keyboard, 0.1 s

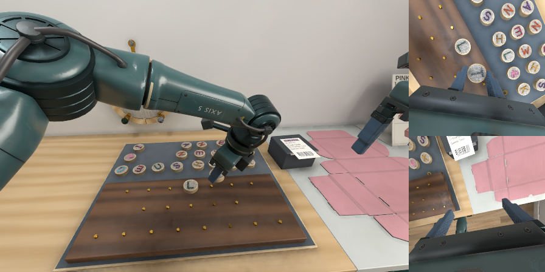R 358 183 260, 0 99 13, 100 -1 7, 110. L 37 324 329, -31 92 22, 60 1 80, 41. Base. Camera 412, 0 53 85, 100 0 0

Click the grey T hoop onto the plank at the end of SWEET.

L> d12 s14 q4 x10
